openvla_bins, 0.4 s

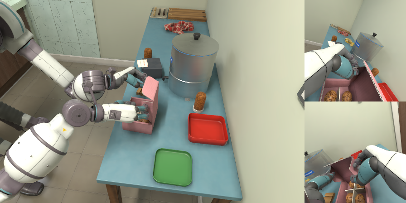R -58 20 855, 40 -14 91, 89 30 -34, 31, tips 21 32 153, 30 83 154, 6 83 154. L -17 -71 950, 85 44 29, -13 71 -70, 0, tips 23 -50 153, 32 -67 155, 7 -68 153. Base. Camera 759, 4 -73 -68

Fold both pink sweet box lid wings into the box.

128 128 128 128 128 128 63 128 128 128 128 128 129 128 128 128 128 129 128 128 128 128 0 127 128 128 128 128 128 128 128 128 128 128 128
